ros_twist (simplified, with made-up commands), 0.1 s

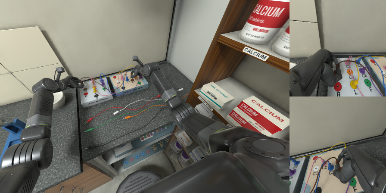R 698 -178 85, 30 61 -73, 89 -45 0, 2, tips 17 34 106, 19 57 108, 7 45 63, -10 43 56, -22 41 51. L 722 142 86, 15 -67 -73, -97 -22 0, 2, tips 17 -34 106, 19 -57 108, 6 -45 63, -10 -43 56, -22 -42 51. Base. Camera 69 -30 571, 62 -25 -74, -37 -93 0

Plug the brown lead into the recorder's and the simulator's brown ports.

right_twist: {linear: {x: 0.001, y: 0.002, z: 0.003}, angular: {x: 0.00, y: 0.00, z: 0.00}}
right_gripper: {position: 0.000}
right_thumb: {thumb_x: 0.001, thumb_y: -0.025, thumb_z: 0.015}
right_index: {index_x: -0.007, index_y: 0.019, index_z: 0.015}
right_middle: {middle_x: 0.000, middle_y: 0.010, middle_z: -0.007}
right_ring: {ring_x: 0.000, ring_y: 0.000, ring_z: 0.000}
right_little: {little_x: 0.000, little_y: 0.000, little_z: 0.000}
left_twist: {linear: {x: -0.004, y: 0.002, z: -0.001}, angular: {x: 0.00, y: 0.00, z: 0.00}}
left_gripper: {position: 0.001}
left_thumb: {thumb_x: -0.001, thumb_y: 0.025, thumb_z: 0.015}
left_index: {index_x: -0.012, index_y: -0.032, index_z: 0.018}
left_middle: {middle_x: 0.000, middle_y: 0.000, middle_z: 0.000}
left_ring: {ring_x: 0.000, ring_y: 0.000, ring_z: 0.000}
left_little: {little_x: 0.000, little_y: 0.000, little_z: 0.000}
cmd_vel: {linear: {x: 0.000, y: 0.000}, angular: {z: 0.00}}
